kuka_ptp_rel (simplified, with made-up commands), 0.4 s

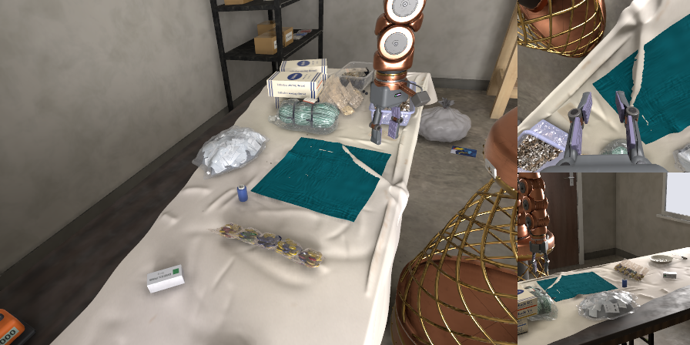R joints -2 8 3 35 -12 7 50, 397 13 65, -4 2 -100, 64 77 -1, 40. Torso joints 534. Camera 327 738 457, 43 -70 -57, -88 -46 -10

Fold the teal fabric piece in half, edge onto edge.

PTP_REL {A1 -0.12, A2 2.06, A3 -1.65, A4 0.75, A5 2.63, A6 -3.62, A7 2.70}
GRIP(28.4)
